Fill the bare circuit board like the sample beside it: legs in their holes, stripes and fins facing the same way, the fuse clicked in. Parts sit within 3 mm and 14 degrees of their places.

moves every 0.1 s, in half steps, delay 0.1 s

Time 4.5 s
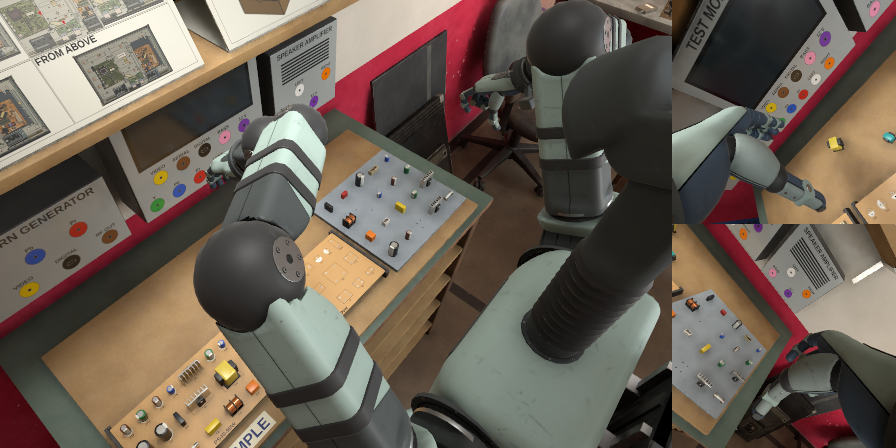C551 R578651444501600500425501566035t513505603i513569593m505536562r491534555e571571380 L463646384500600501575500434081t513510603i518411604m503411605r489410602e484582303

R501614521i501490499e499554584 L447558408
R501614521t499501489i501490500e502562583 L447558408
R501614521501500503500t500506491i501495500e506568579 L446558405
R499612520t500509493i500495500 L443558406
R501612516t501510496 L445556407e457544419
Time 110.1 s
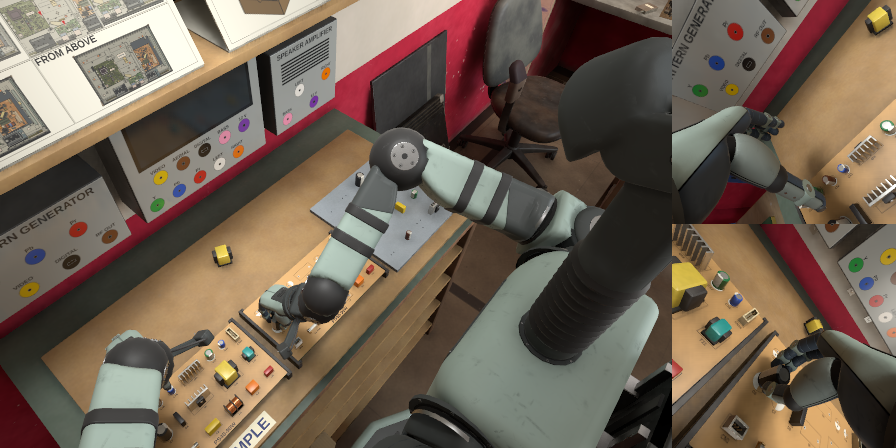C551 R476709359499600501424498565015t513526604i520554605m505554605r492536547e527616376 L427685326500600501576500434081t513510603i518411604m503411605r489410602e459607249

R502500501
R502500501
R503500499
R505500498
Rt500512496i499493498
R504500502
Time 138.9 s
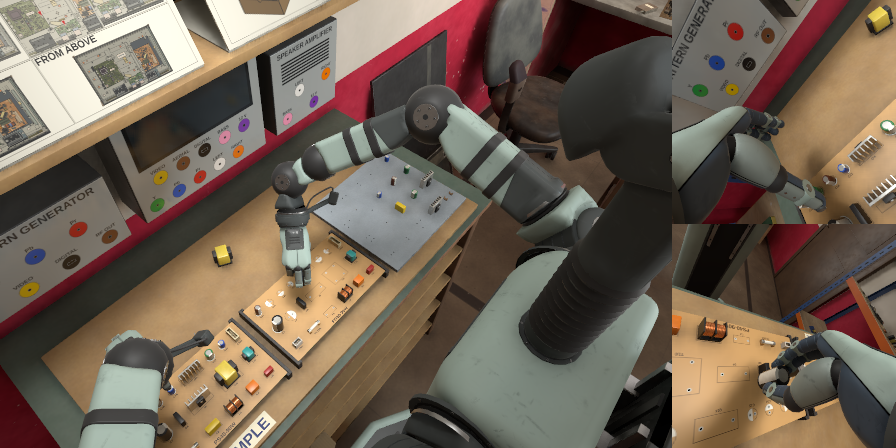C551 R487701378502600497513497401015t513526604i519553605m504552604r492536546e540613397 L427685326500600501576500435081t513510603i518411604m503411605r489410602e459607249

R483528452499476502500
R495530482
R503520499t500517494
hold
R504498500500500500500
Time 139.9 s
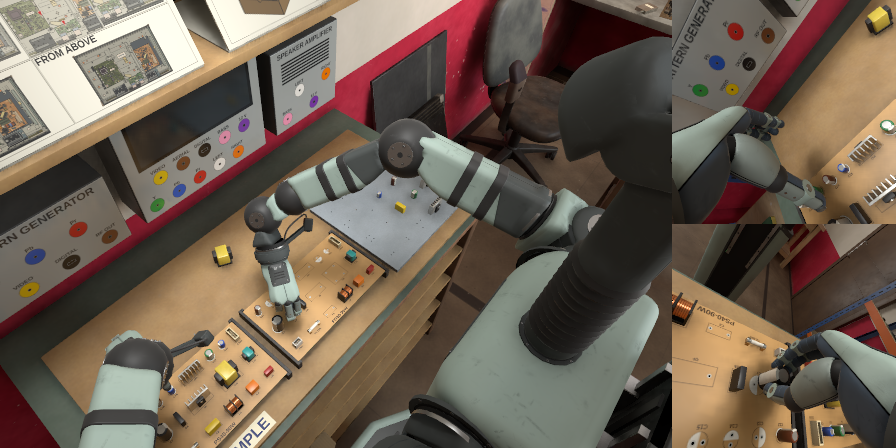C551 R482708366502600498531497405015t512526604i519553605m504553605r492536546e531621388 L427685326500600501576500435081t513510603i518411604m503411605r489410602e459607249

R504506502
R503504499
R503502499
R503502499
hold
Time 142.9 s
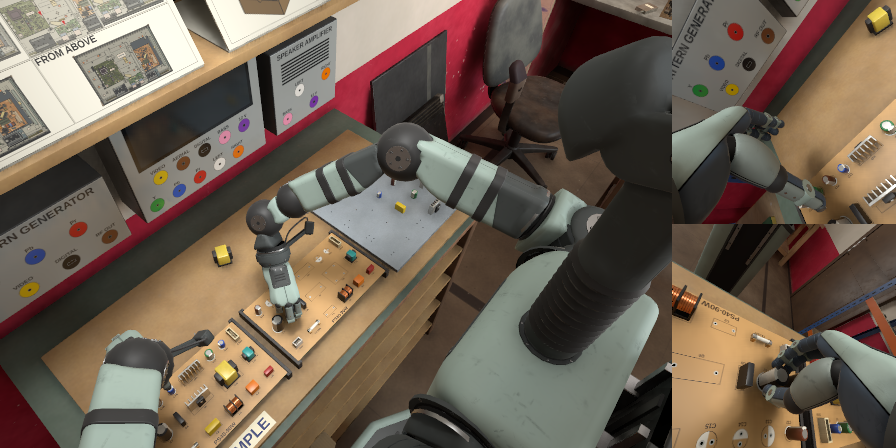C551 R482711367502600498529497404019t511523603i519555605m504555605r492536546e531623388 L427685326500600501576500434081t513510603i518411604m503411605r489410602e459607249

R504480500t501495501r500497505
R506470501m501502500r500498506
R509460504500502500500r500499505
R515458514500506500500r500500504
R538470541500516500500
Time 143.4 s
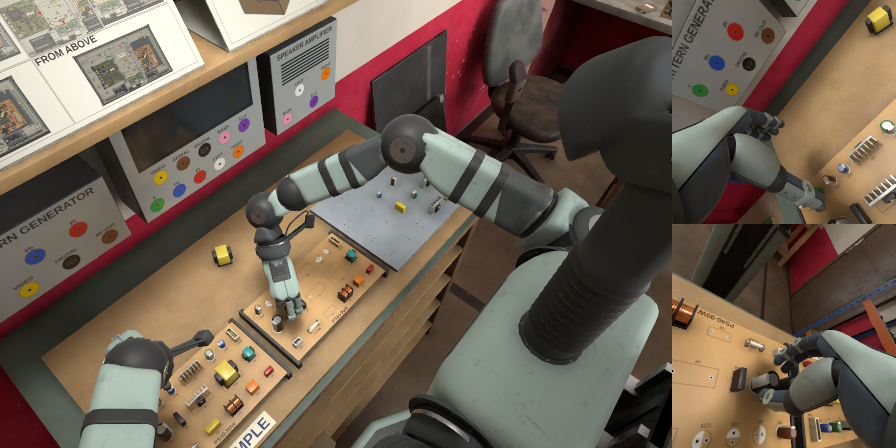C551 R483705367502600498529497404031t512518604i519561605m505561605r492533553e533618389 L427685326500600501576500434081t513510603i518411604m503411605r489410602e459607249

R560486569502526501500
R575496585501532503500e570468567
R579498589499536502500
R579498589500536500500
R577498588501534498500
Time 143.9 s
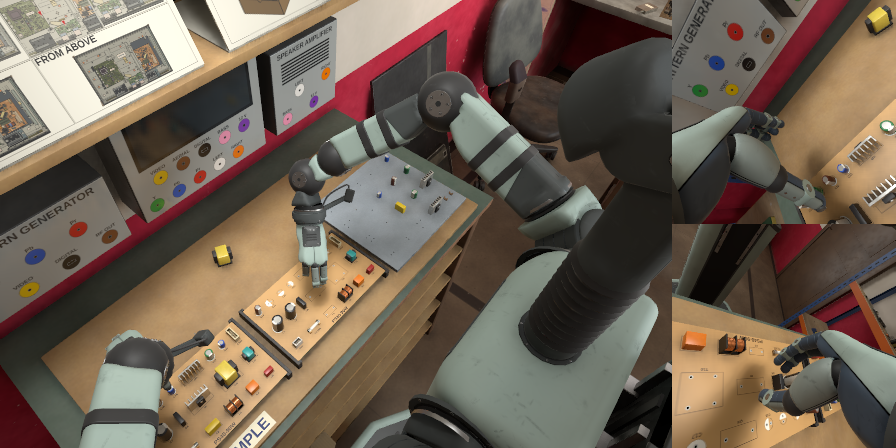C551 R498701385500600498505498400031t512517604i519561605m505561605r492533555e549608403 L427685327500600501576500434081t513510603i518411604m503411605r489410602e459607249

R577498588501536498500
R578498591502536501500
R580498592502534501500
R580500592501534498500
R577500588501536498500
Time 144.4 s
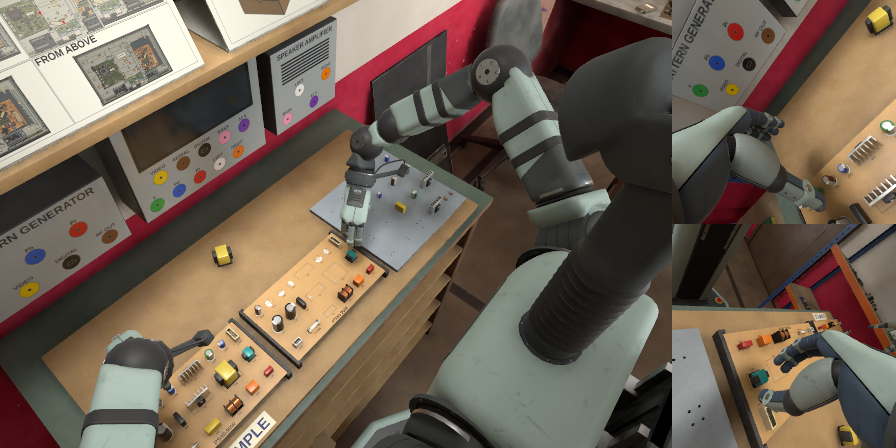C551 R519701410500600499472499404031t512517604i519561605m505561605r492533555e571603414 L427685326500600501576500435081t513510603i518411604m503411605r489410602e459607249

R577500588501536498500e577512524
R577502588501534498500
R575508587503534499500
R563522572503528499500
R546534556500522500500
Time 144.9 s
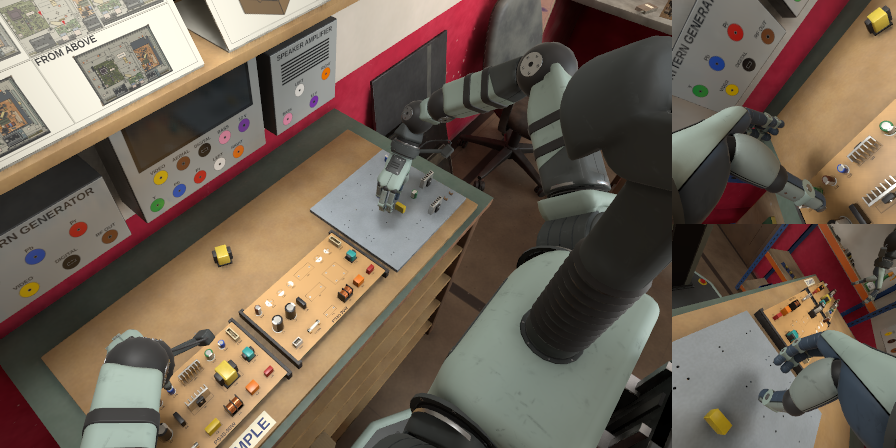C551 R540702434501600499442500419031t512517604i519561605m505561605r492533555e591606419 L427685327500600501576500434081t513510603i518411604m503411605r489410602e459607249

R525540530500512500500
R509536509
R501520498
hold
hold
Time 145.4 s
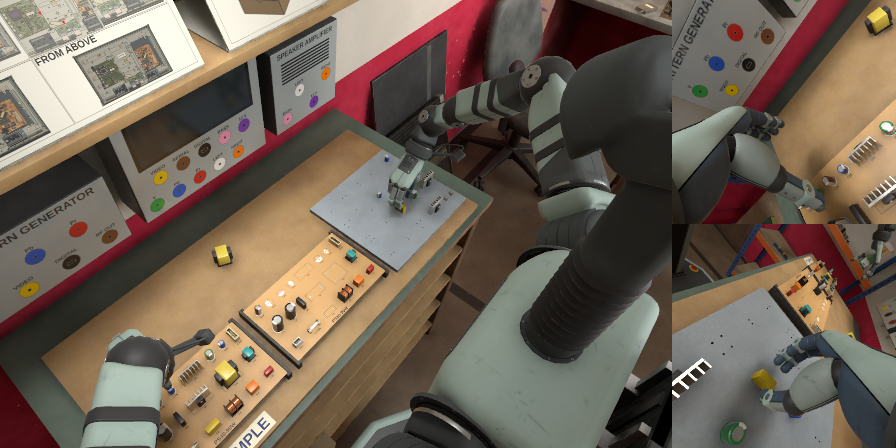C551 R547711442501600499434500425031t512517604i519561605m505561605r492533555e594614422 L427685327500600500576500435081t513510603i518411604m503411605r489410602e459607249

hold
hold
hold
R499498497
hold
R499498497
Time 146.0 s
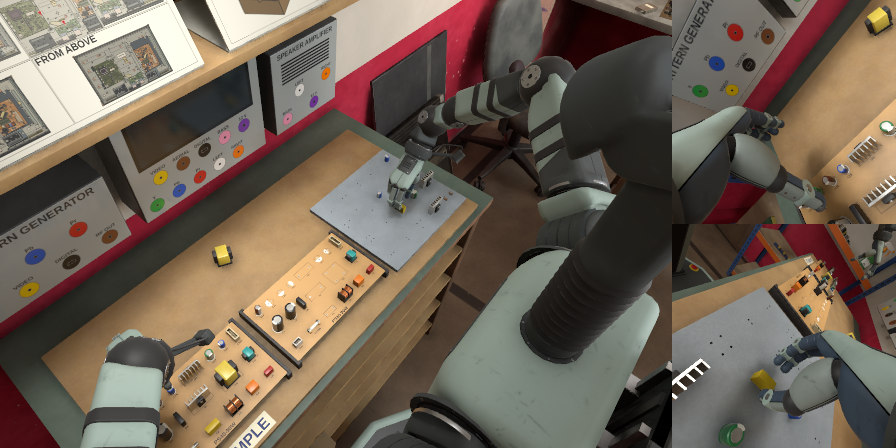C551 R547711442501600499434500425031t512517604i519561605m505561605r492533555e594614422 L427685327500600500576500435081t513510603i518411604m503411605r489410602e459607249

hold
hold
R501508498500502500500t500502500i500499500m500499500
R501518498t500505500i500496500m500495500
R501520498500502500500
R501518498t500505500i500496500m500495500
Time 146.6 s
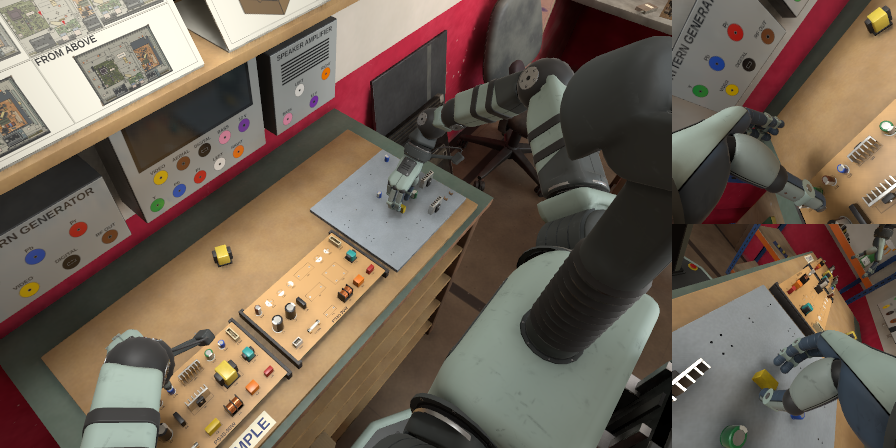C551 R546713442501600499433500425028t512519604i519560605m505560605r492533555e593615422 L427685327500600500576500434081t513510603i518411604m503411605r489410602e459607249

R501512498t500504500i500496500m500495500
R502506496t500504500i500496500m500495500
R501502498t500504500i500496500m500495500
Rt500504500i500496500m500495500
Rt500504500i500496500m500495500
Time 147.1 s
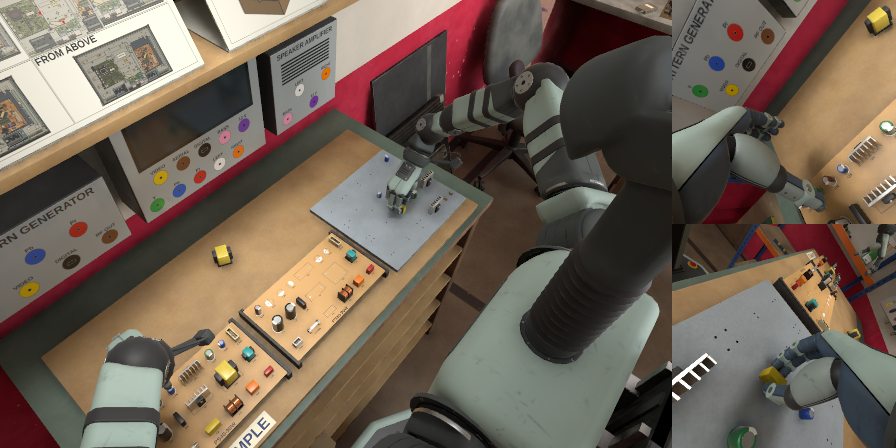C551 R546716441501600499433500426014t513526604i519553605m505552605r492533555e593617423 L427685327500600500576500434081t513510603i518411604m503411605r489410602e459607249

Rt500504500i500496500
Rt500501500i500499500m500499500
R501496498t500505498i500499499m500497498
R503482499t501510496i500497498m499495497r500500498
R502468496t501513495i499495498m499494497
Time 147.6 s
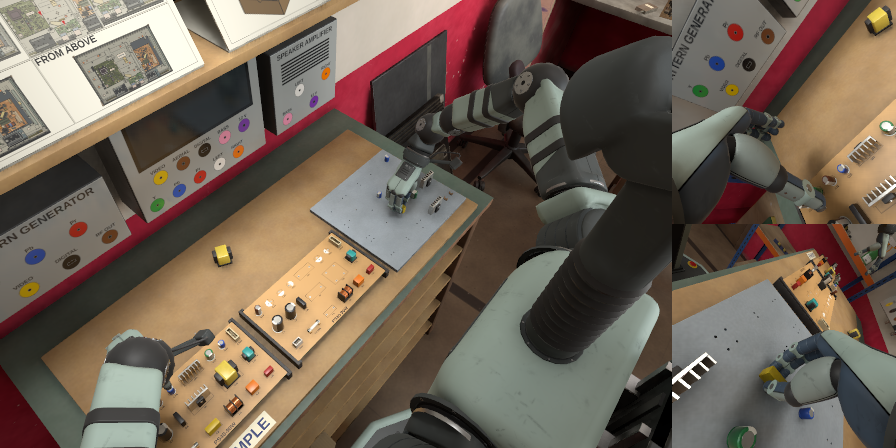C551 R546716442501600499433500426009t513528605i520550605m506549606r492533555e593617423 L427685327500600500576500435081t513510603i518411604m503411605r489410602e459607249

R497454488502506501500r500500497
R489446477500512500500
R474450452500528500500t501510497r500500498
R458458426500544500500r500500498e546462482
R447472408500556500500
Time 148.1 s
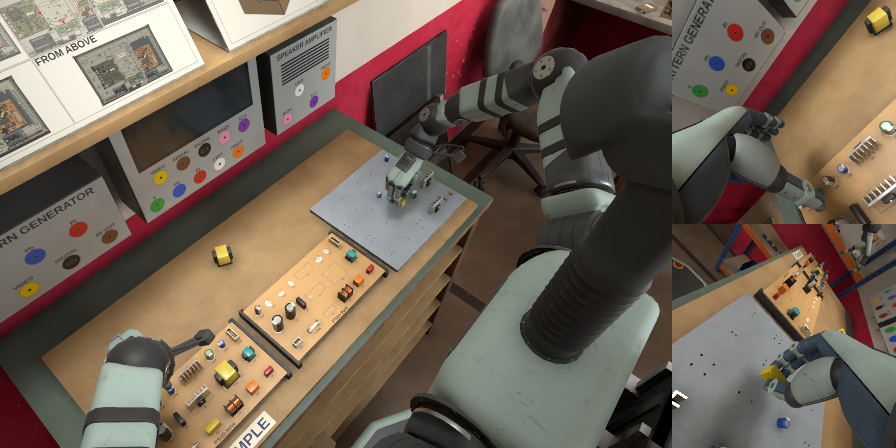C551 R543705436501600500425500434007t513530604i519550605m505548605r492533552e598607420 L427685327500600500576500434081t513510603i518411604m503411605r489410602e459607249

R442486399499560502500r500500498
R441494396499562502500
R440498398499564502500
R440498398499562502500t500511496r500501498
R442500399499562502500
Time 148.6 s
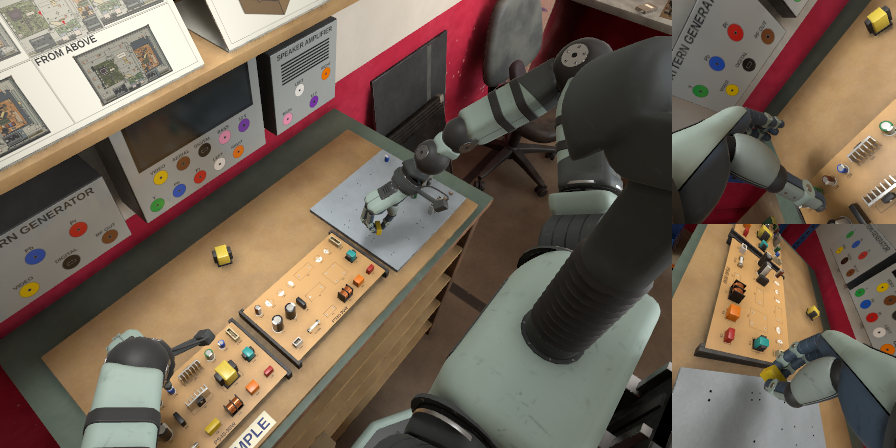C551 R527701411500600500401500483007t513530604i519550605m505548605r492533549e601602417 L427685327500600500576500435081t513510603i518411604m503411605r489410602e459607249

R448500410499556502500
R457500424500548500500
R461500430502544501500r500501499
R463502433501544503500e352472397
R465504434499542502500e368490387
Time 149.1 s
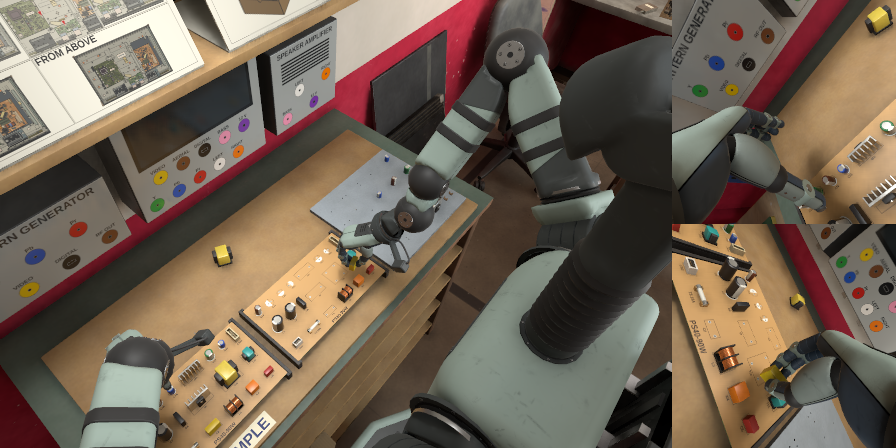C551 R513701388499600501405499531007t513530604i519550605m505548605r492535547e566593406 L427685327500600500576500435081t513510603i518411604m503411605r489410602e459607249

R464506436499542502500e383508384
R465518439501542503500e397526386
R470530443501538503500e414546407
R482534464500524500500e446554461
R494532488e472552502
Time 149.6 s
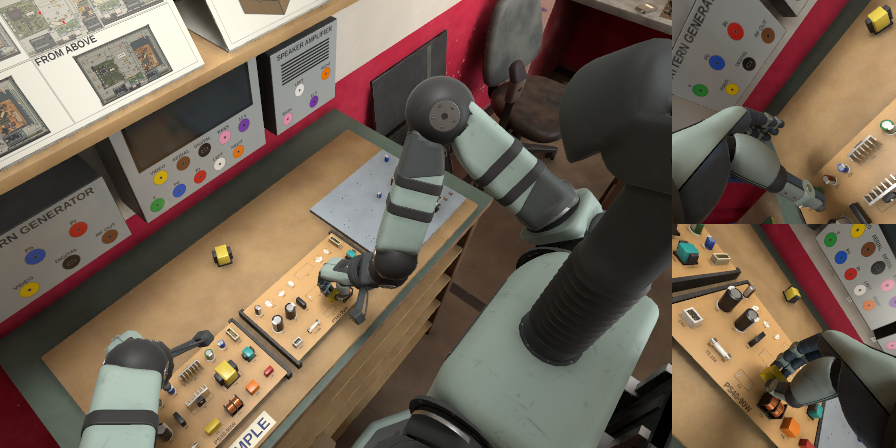C551 R503705370498600501422497562007t513530604i519550605m505548605r492535547e536597377 L427685326500600501576500435081t513510603i518411604m503411605r489410602e459607249

R504520502e490532515
R505506504
R502498501501500503500
hold
hold
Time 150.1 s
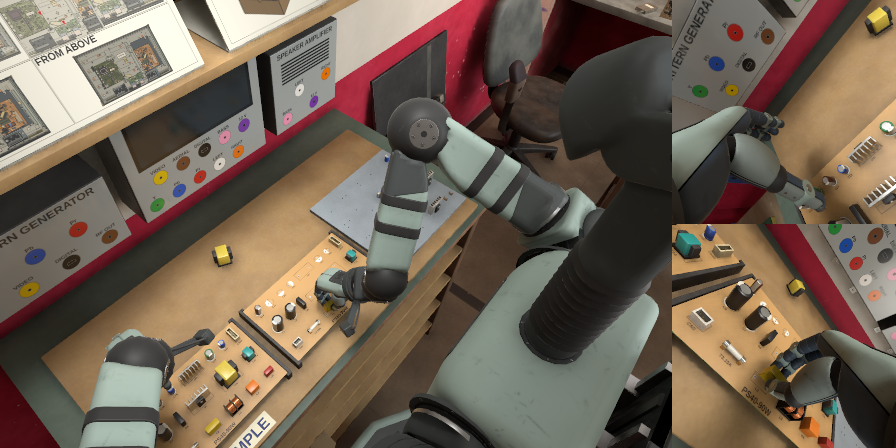C551 R502710369498600501425497566007t513530604i519550605m505548605r492535547e532604377 L427685327500600500576500434081t513510603i518411604m503411605r489410602e459607249

hold
R504500502t499510497m500494497r500501500
R505500503
R505500503
hold
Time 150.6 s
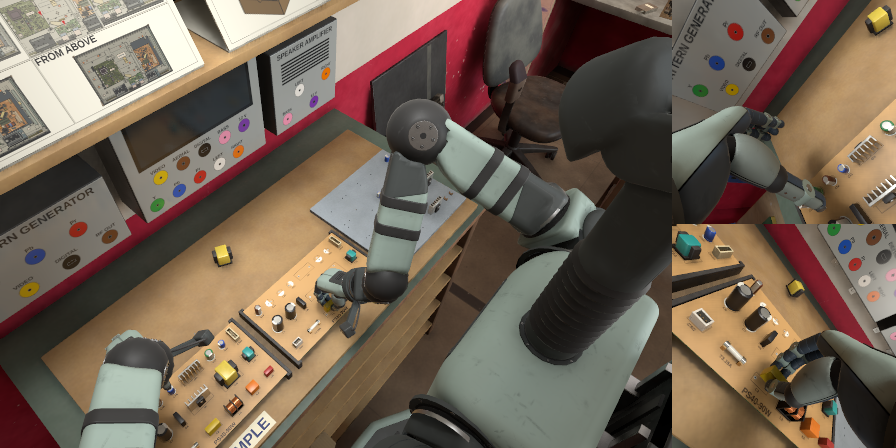C551 R502710369497600502425497566007t512530604i519550605m505548605r492536547e532604377 L427685326500600501576500434081t513510603i518411604m503411605r489410602e459607249

R504500500
hold
hold
R503500499500498500500
R501502498500494500500
R501506498500494500500
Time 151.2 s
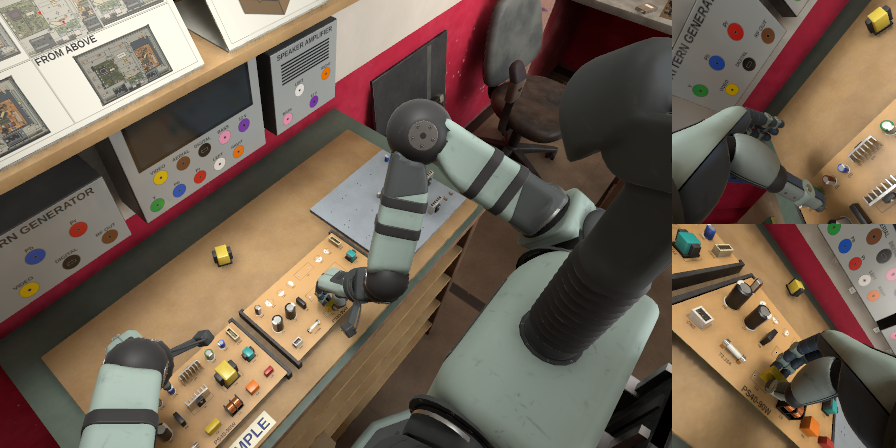C551 R502710369497600502424497565007t512530604i519549605m505548605r492536547e532604378 L427685326500600501576500435081t513510603i518411604m503411605r489410602e459607249

R503508499500496500500
R503508499
R503506499
Rt501511496
R502500501
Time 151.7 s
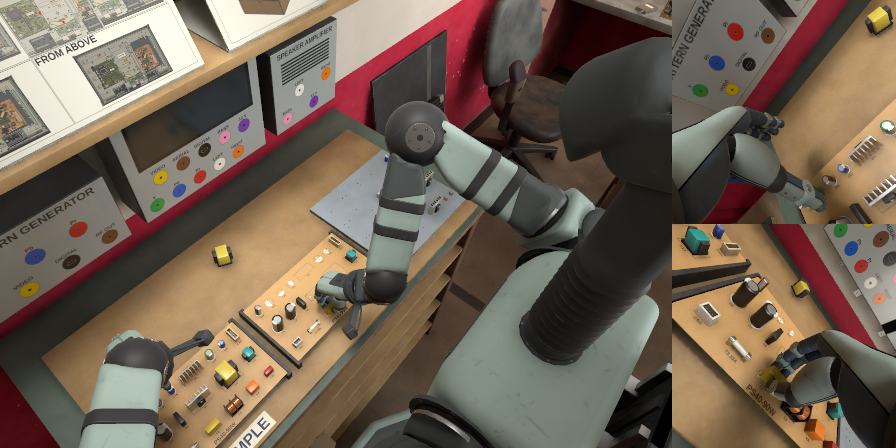C551 R502712369498600502422497563007t512530604i519549605m505548605r492536547e532606378 L427685326500600501576500434081t513510603i518411604m503411605r489410602e459607249

R502500501
R503500499
R504500497
R504500500
hold
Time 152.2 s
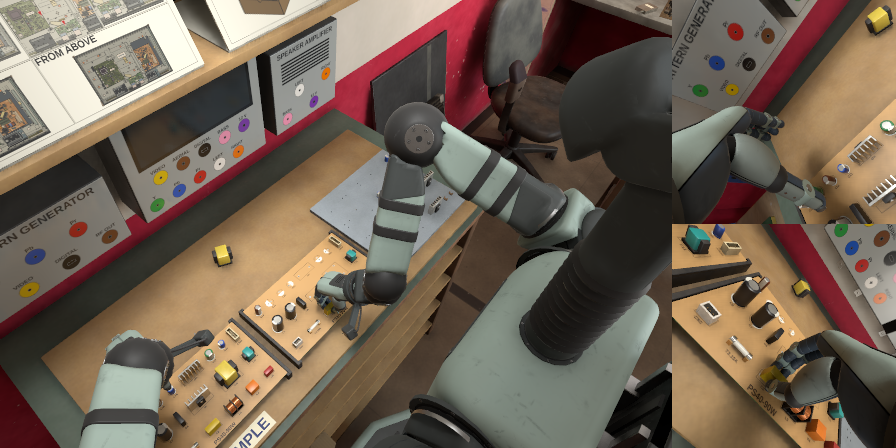C551 R502712369498600502422497563007t512530604i519549605m505548605r492536547e532606378 L427685326500600501576500434081t513510603i518411604m503411605r489410602e459607249

R504502500
R503504499
R503504499
R503504499
hold
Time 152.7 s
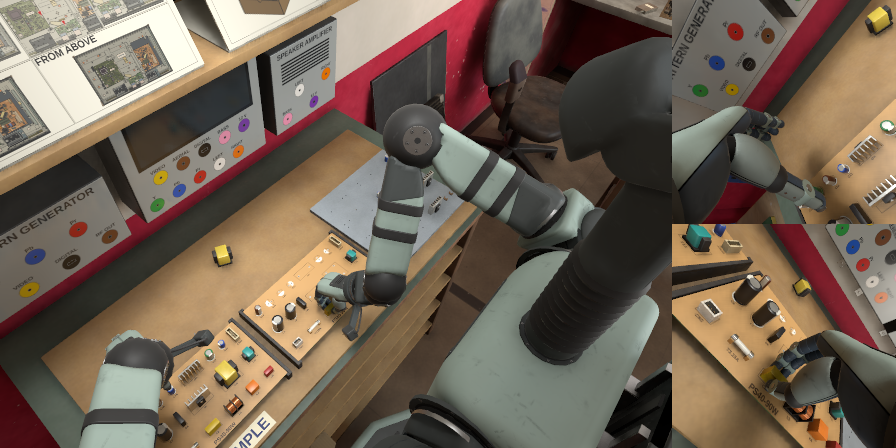C551 R502713369498600501422497563007t512530604i519549605m505548605r492536547e531607378 L427685326500600501576500434081t513510603i518411604m503411605r489410602e459607249

hold
Rt501509497m500495498
R502498501t500504499i500498500m500498499
Rt500499500i500501500m499500500
Rm500501500
Ri500501500
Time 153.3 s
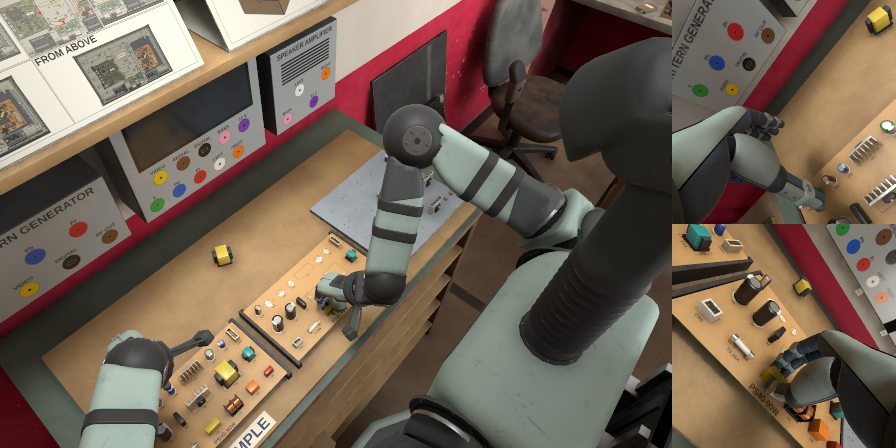C551 R502713369498600501422497563009t512528604i519550605m505549605r492536547e531607378 L427685326500600501576500435081t513510603i518411604m503411605r489410602e459607249

R503498499t500499500i500501500m500501500
Rt500498500i500503500m500502500
Rt500493500i500506500m500507500r500499502
R503496499t500491500i500510500m500510500r500499504
R503492499t501491500i500509500m500510500r500499504
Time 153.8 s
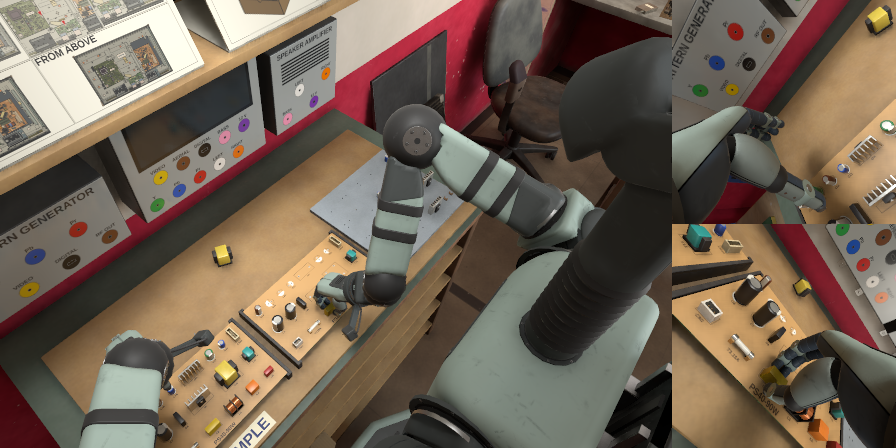C551 R502713369498600501422497563018t512524604i519555605m505554605r492536548e531607378 L427685326500600501576500434081t513510603i518411604m503411605r489410602e459607249

R502480501i500505500r500499505
R505472503r500499504
R520474519r500499504
R535480537
R554486559
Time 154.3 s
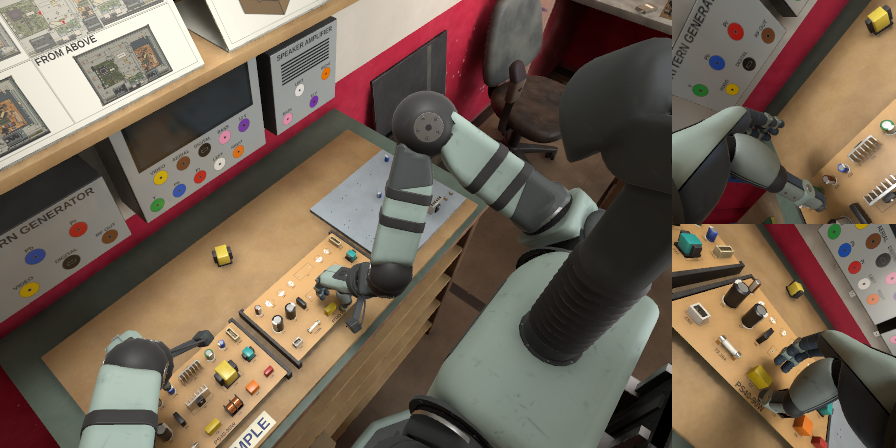C551 R505708371497600502422497563033t513517604i519562605m505562605r492534555e534602380 L427685326500600501576500434081t513510603i518411604m503411605r489410602e459607249

R570492576498502499500e563490586
R578496587e587500604
R583498591e620504615
R584500592501502498500e650508612
R584500592e667502587
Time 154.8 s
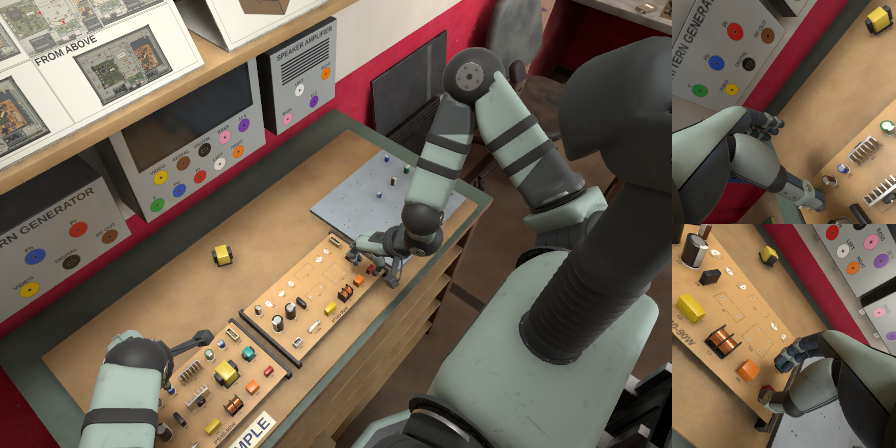C551 R524707393498600501423498564033t513517604i519562605m505562605r492534555e555599403 L427685327500600501576500434081t513510603i518411604m503411605r489410602e459607249

R581498590e683504562
R577496588500500500500
R579498589500502500500
R583500591
R584502589501500498500
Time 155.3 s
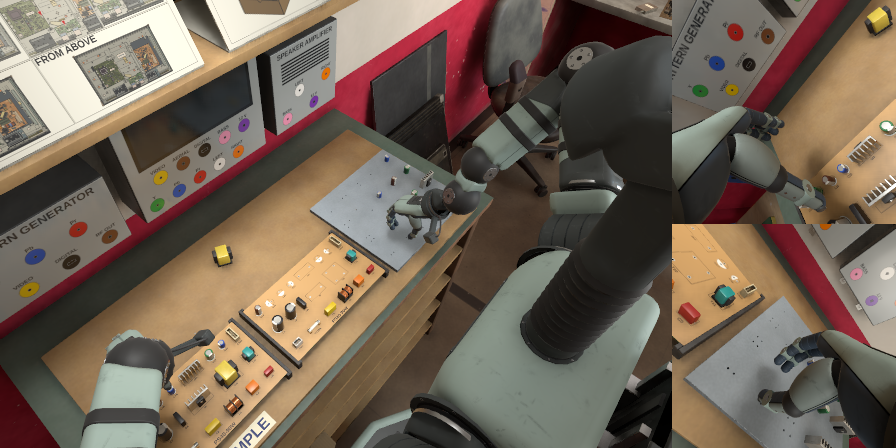C551 R546707418500600501425499566033t513517604i519562605m505562605r492534555e606604418 L427685327500600501576500434081t513510603i518411604m503411605r489410602e459607249

R581504586499500497500e576494466
R575502580e509452473
R565502572e477446484
R551504556501502498500e471466495
R535506537e474484503
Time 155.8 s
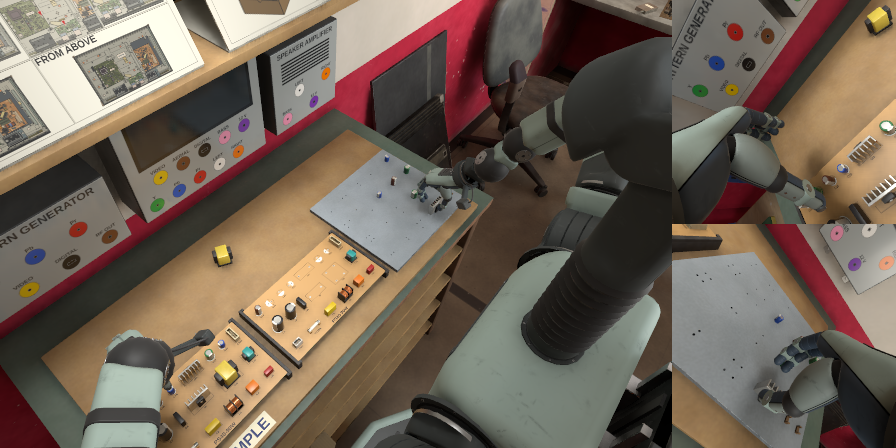C551 R565708439501600500425501566033t513517604i519562605m505562605r492534555e624602411 L427685326500600500576500435081t513510603i518411604m503411605r489410602e459607249

R521504517e485494504
hold
R501500498
hold
Rt500501500m500499500
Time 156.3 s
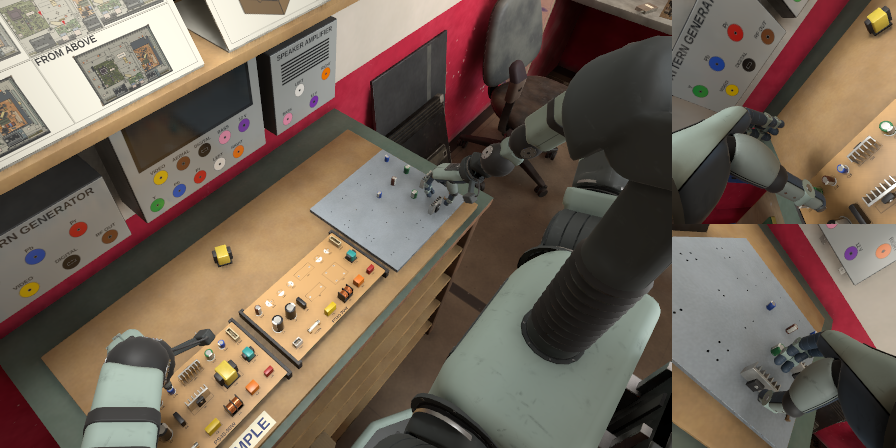C551 R569709443501600500425501566033t513517604i519562605m505562605r492534555e621600411 L427685327500600500576500434081t513510603i518411604m503411605r489410602e459607249

R502498496t500504500i501497500m500496500
R501500494500498500500i500499500m500498500e486494502
R499508493t500500501i500501500e479498507
R498516495t500501500i500498500m500499500e482510514
R499520497t500503499i500498500m500498499e491516514
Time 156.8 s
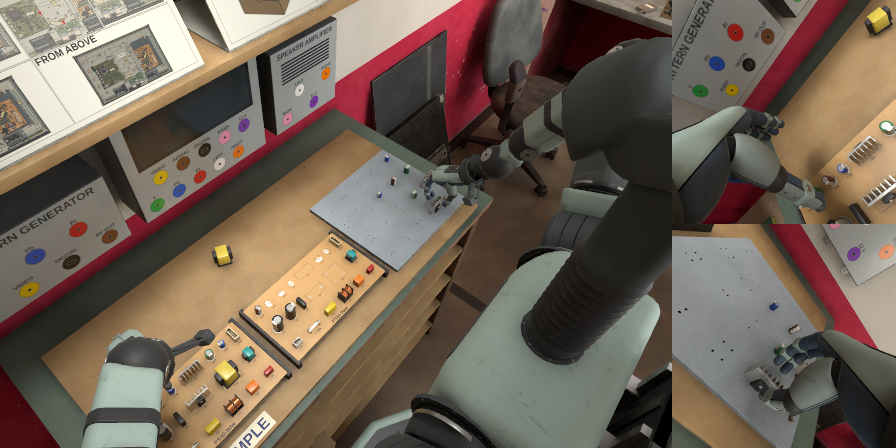C551 R569710442501600500425501566029t513519605i520561605m505560605r492534555e618599411 L427685327500600501576500435081t513510603i518411604m503411605r489410602e459607249

R501520498t500501500i500500501m500499500e497520512
R501514498i500501500e501516507
R501506498t500504500i500498500m500498500
Rt499500500i500498500m500499500
Rt500499500
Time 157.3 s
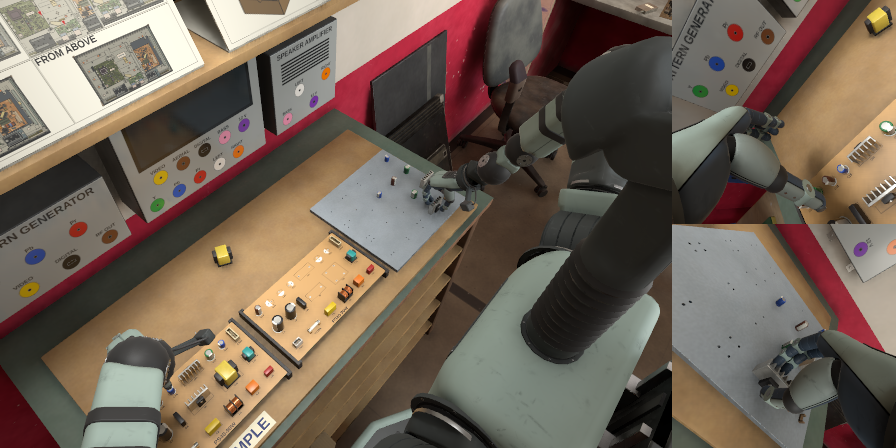C551 R568714442501600500425501566024t513522604i520559605m505558605r492534555e617603414 L427685327500600500576500434081t513510603i518411604m503411605r489410602e459607249

hold
Rt500499500
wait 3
R500498496
hold
hold
Ri500499500
R503500499t500504500i500495500m500497500
Rt500507500i500494500m500493500
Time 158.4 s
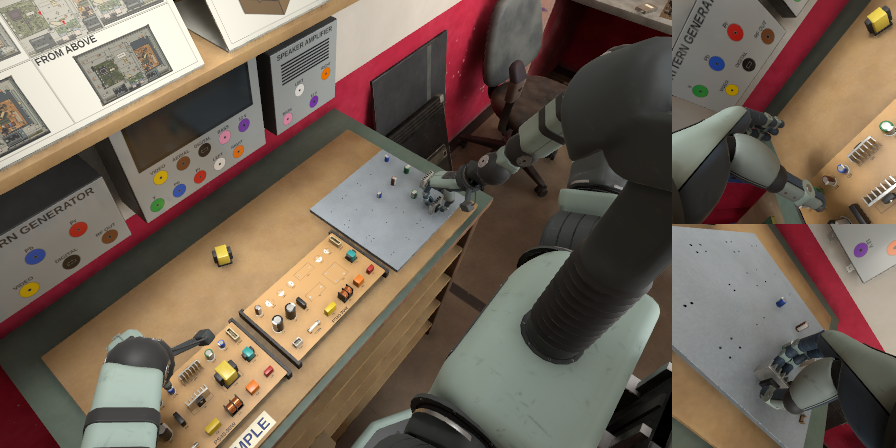C551 R568714441501600500425501566025t513521604i520558605m505558605r492534555e617603414 L427685327500600500576500435081t513510603i518411604m503411605r489410602e459607249

Rt500505500i500494500m500496500
Rt500504500i500494500m500495500
Rt500504500m500495500
Rt500504499i500498499m500498499
R501498498t501510497i499496498m500498498r500500498
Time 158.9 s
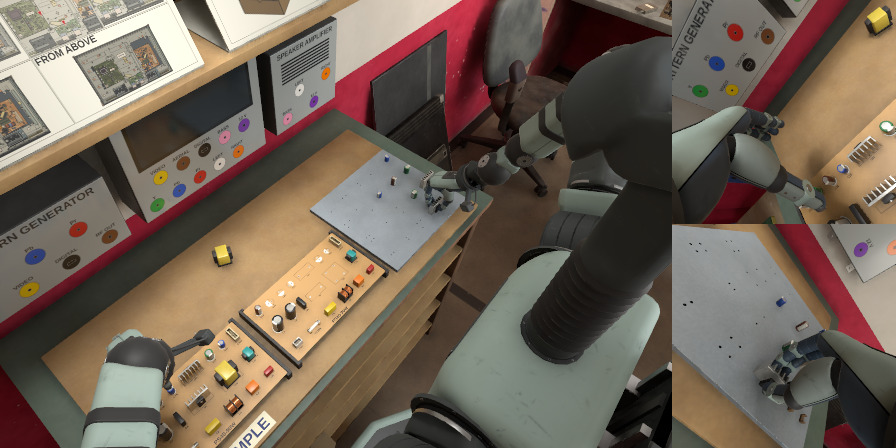C551 R568714441501600500425501566013t513526605i520551606m505551606r492534555e618603414 L427685327500600500576500434081t513510603i518411604m503411605r489410602e459607249

R503484499498500499500t502514495i499494497m500496497
R499468497m500495498r500500497e481466489
R490456489t501513496i499492498m500493498e463452484
R476450475t501513496r500500498e463450480
R451456454r500500498e460458483
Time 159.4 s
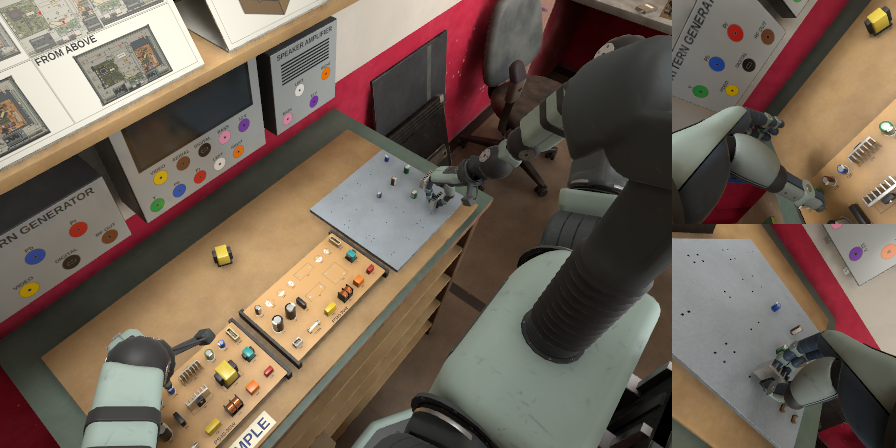C551 R567709441501600499425502566011t513528604i520551605m506552605r492534552e614596412 L427685327500600500576500435081t513510603i518411604m503411605r489410602e459607249

R427468436502500501500i498492497r500500498e444470491
R414484425e421480498
R409494421499500502500t502515495r500500498e397486497
R408498418499500502500i499492497m499494497e375486487
R407498417r500501498
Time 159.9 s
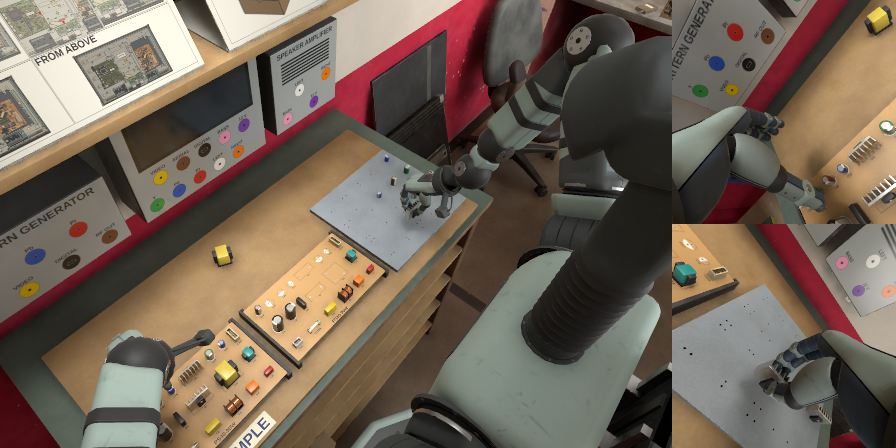C551 R548701425501600500425500566011t513527604i519551605m506551605r492534550e596588409 L427685327500600500576500435081t513510603i518411604m503411605r489410602e459607249

R408498418
R407498417
R410498419501502503500
R408500420r500501499
R408502420e412514411
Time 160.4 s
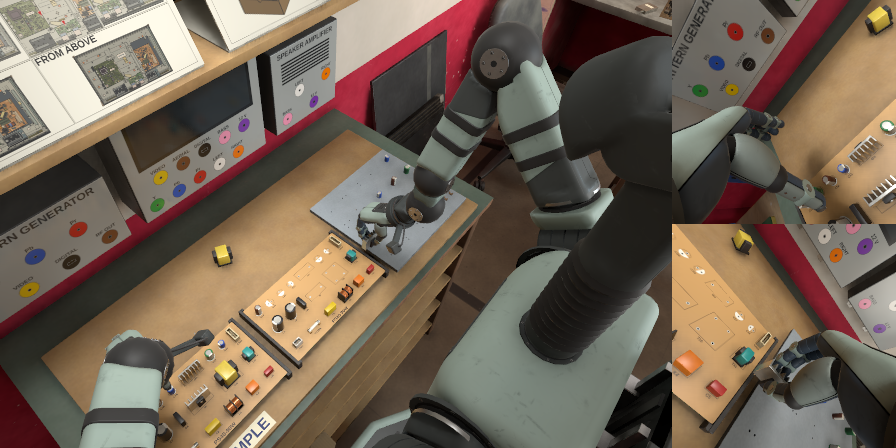C551 R522701403499600501425499566011t513527604i520550605m505551605r492535548e557585392 L427685326500600500576500435081t513510603i518411604m503411605r489410602e459607249

R409504421e432520425
R418510430501500503500e445530449
R429518439e456544485
R453528460e467552513
R476530480e477548520
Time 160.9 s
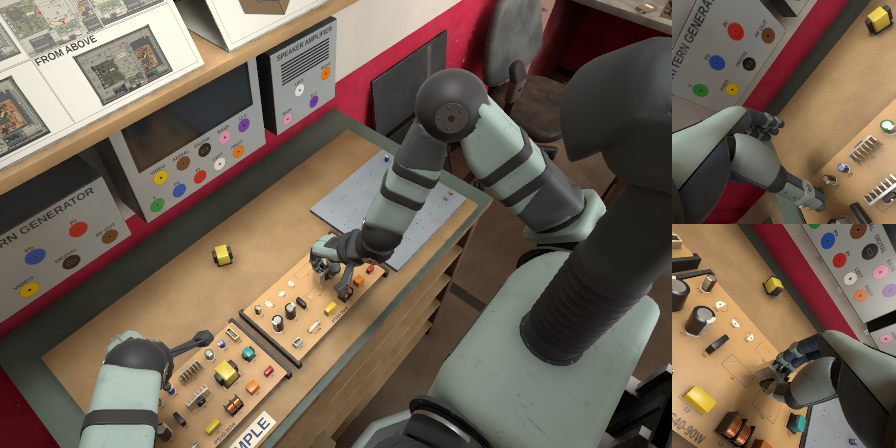C551 R498704383498600502425498566011t513527604i520550605m505551605r492536547e539592375 L427685326500600501576500435081t513510603i518411604m503411605r489410602e459607249

R493518492e487530514
Re497510507
hold
hold
hold
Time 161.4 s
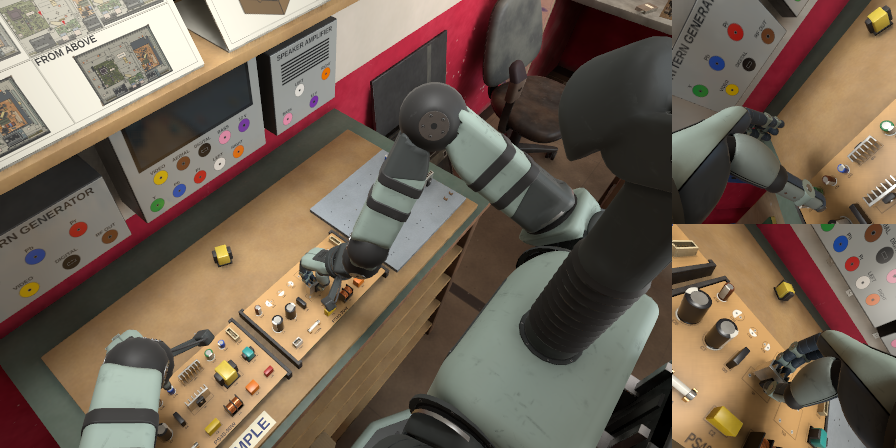C551 R494708380498600501425497566011t513527604i520550605m505551605r492536547e536598378 L427685326500600501576500434081t513510603i518411604m503411605r489410602e459607249

R502500501
R502500501500498500500
R500502500500494500500
R499506502
R502508501500498500500
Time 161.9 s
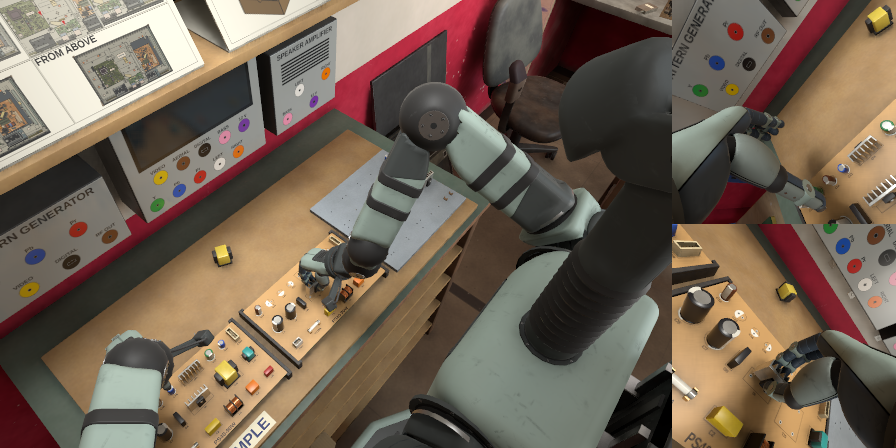C551 R494708380498600501423498564011t513527604i520550605m505551605r492536547e536598378 L427685326500600501576500435081t513510603i518411604m503411605r489410602e459607249

R503506499
R503504499
R502504501
hold
hold
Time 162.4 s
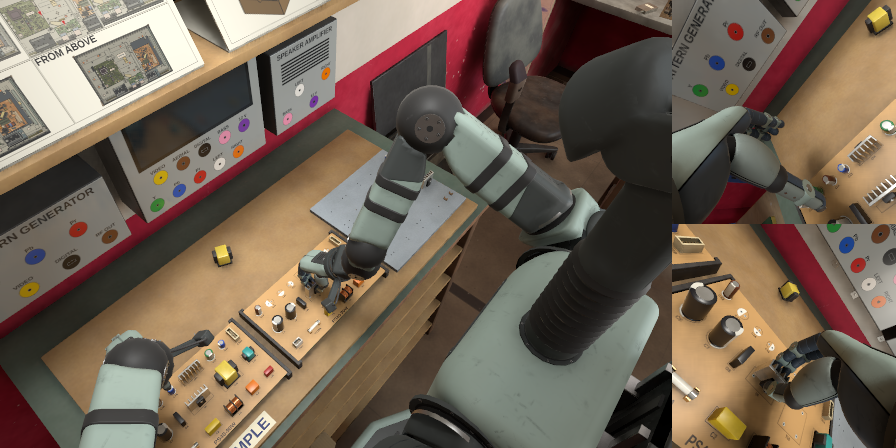C551 R494710380498600501423498564011t513527604i520550605m505551605r492536547e535599379 L427685326500600501576500434081t513510603i518411604m503411605r489410602e459607249

R503502499
hold
R504502500
R504500500
hold
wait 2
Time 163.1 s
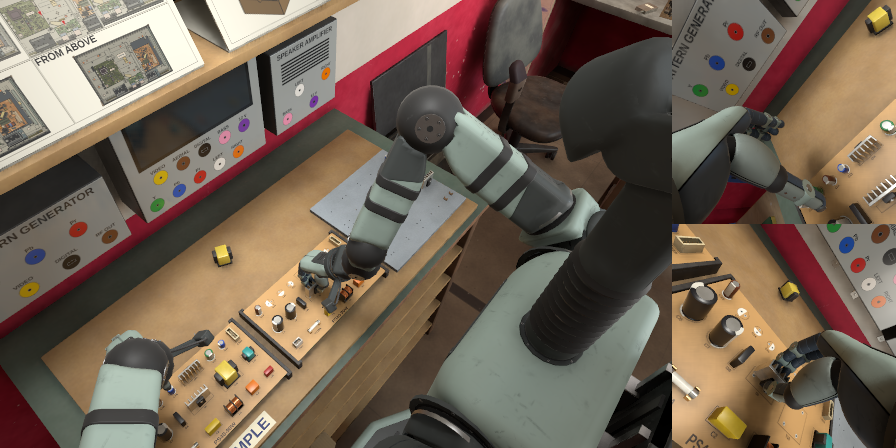C551 R494710380498600501423498564011t513527604i520550605m505551605r492536547e535599379 L427685326500600501576500435081t513510603i518411604m503411605r489410602e459607249

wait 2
R504502500
hold
R503504499
R501504498
hold
R505504498
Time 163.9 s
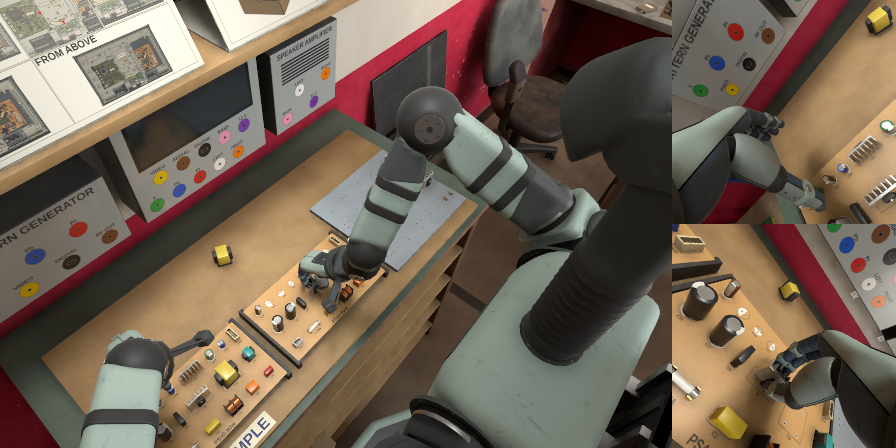C551 R494710380498600502423497564011t513527604i520550605m505550604r492536547e535600378 L427685326500600501576501434081t513510603i518411604m503411605r489410602e459607249

hold
R504504502
R502500501
R502502501
hold
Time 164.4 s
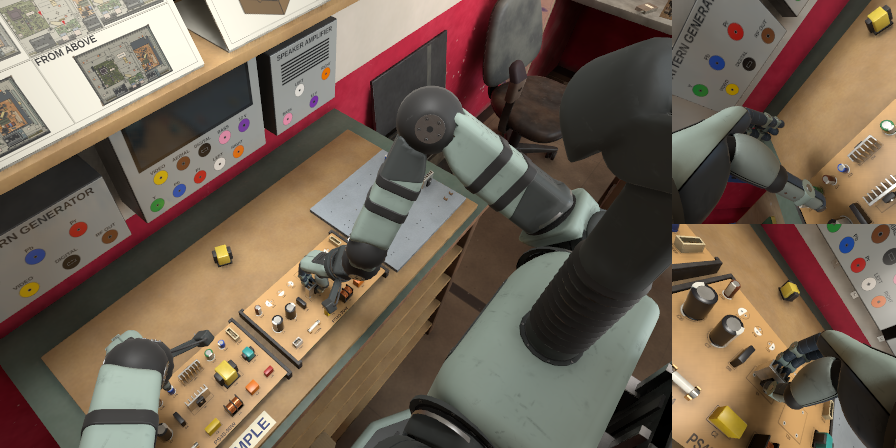C551 R494710380498600501423498564011t513527604i520550605m505550604r492536547e535600379 L427685326500600501576500435081t513510603i518411604m503411605r489410602e459607249

hold
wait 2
R504500502
R504498502
R504496502t503516494m500495498
R502494501
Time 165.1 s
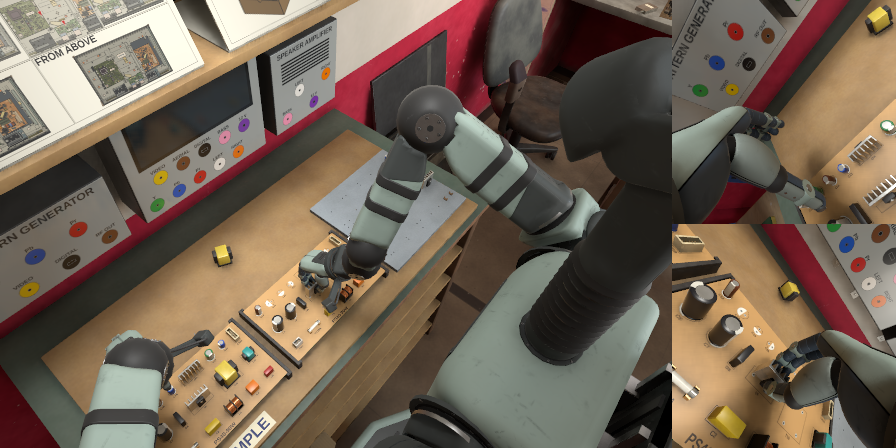C551 R494710380498600501423498564011t513527604i520550605m505550604r492536547e535599379 L427685326500600501576500435081t513510603i518411604m503411605r489410602e459607249

hold
R503496499
hold
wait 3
R504500502
hold
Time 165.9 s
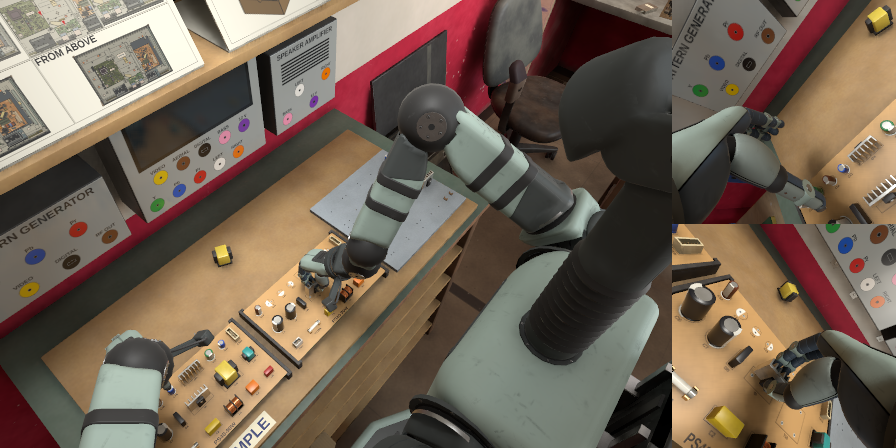C551 R494709381498600501423498564011t514528604i520551605m506551605r492536547e536599379 L427685326500600501576500435081t513510603i518411604m503411605r489410602e459607249

hold
hold
R503498499500498500500
R503498499500492500500t502514495m499494498
hold
R503500499
